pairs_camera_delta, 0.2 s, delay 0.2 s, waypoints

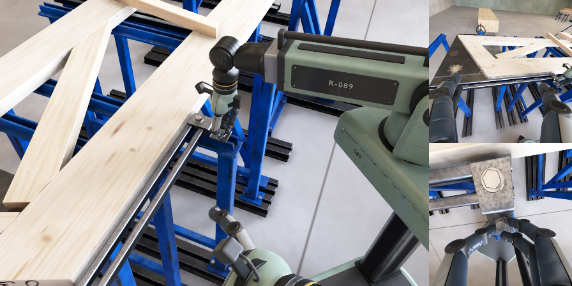R 23 -34 1024, -1 68 73, 48 -64 60, 13, tips 0 -17 145, 12 20 147, -12 7 143. L -39 142 463, -71 -7 71, 58 -63 52, 126, tips 0 75 145, 12 -74 147, -12 -74 147. Camera 782, 1 -68 -73

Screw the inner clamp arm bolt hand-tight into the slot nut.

R: position x=+1 y=-2 z=+2 rotation rx=+0.3 ry=-18.3 rz=-19.7 grip=+3 thumb thumb_x=+0 thumb_y=-1 thumb_z=+1 index index_x=+0 index_y=-2 index_z=+0 middle middle_x=+0 middle_y=+7 middle_z=+3 | L: position x=+0 y=+0 z=+0
